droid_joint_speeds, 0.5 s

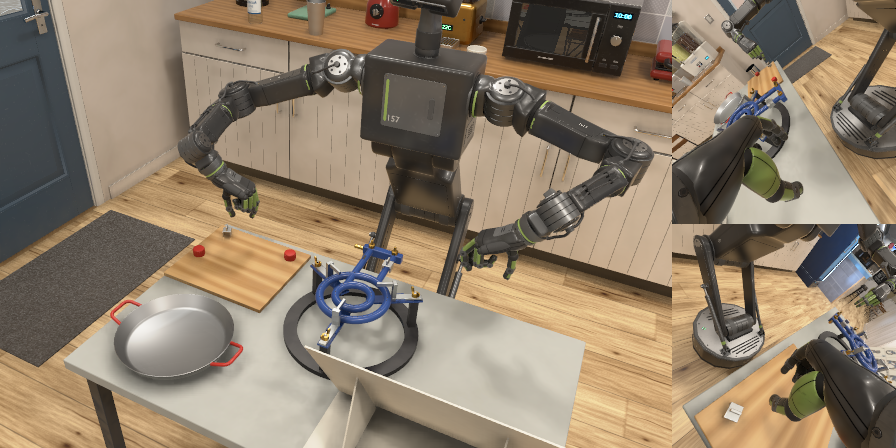R joints 35 66 -38 90 107 -93 -95, 373 -353 105, 1 0 -100, -37 93 0, 21, tips 15 21 124, 16 72 125, 6 43 74, -10 40 66, -22 39 60. L joints 64 72 -69 100 117 -75 -68, 395 299 166, -4 -1 -100, -1 100 -1, 66, tips 15 -6 124, 23 -87 125, 6 -87 125, -10 -40 66, -22 -39 60. Torso joints 416. Base. Camera 1490 394 967, -76 -33 -56, -41 91 3

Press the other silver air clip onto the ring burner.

[-0.06, 0.02, -0.01, -0.34, -0.05, -0.08, -0.45, 0.78, 0.000, 0.000, 0.000, 0.000, 0.000, 0.000, 0.000, 0.000, 0.000, 0.000, 0.000, 0.000, 0.000, 0.000, 0.000, 0.00, 0.00, 0.00, 0.00, 0.00, 0.00, 0.00, 0.31, 0.000, 0.000, 0.000, 0.000, 0.000, 0.000, 0.000, 0.000, 0.000, 0.000, 0.000, 0.000, 0.000, 0.000, 0.000, 0.000, 0.000, 0.000, 0.000]
